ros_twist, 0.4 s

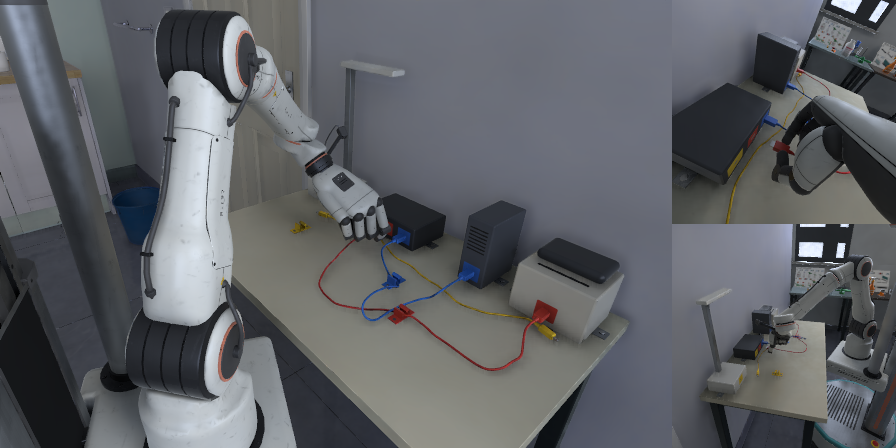R 447 363 27, 28 10 -95, 42 -91 3, 4, tips 24 48 154, 25 82 157, 9 64 90, -15 61 80, -31 59 73. Base. Camera 117 -435 530, 26 84 -48, 96 -29 2

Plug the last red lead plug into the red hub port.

twist: {linear: {x: 0.071, y: 0.029, z: -0.012}, angular: {x: -0.06, y: -0.01, z: 0.05}}
gripper: {position: 0.000}
thumb: {thumb_x: 0.003, thumb_y: 0.003, thumb_z: -0.002}
index: {index_x: 0.003, index_y: -0.002, index_z: -0.002}
middle: {middle_x: 0.000, middle_y: 0.000, middle_z: -0.002}
ring: {ring_x: 0.000, ring_y: 0.000, ring_z: 0.000}
little: {little_x: 0.000, little_y: 0.000, little_z: 0.000}
cmd_vel: {linear: {x: 0.000, y: 0.000}, angular: {z: 0.000}}
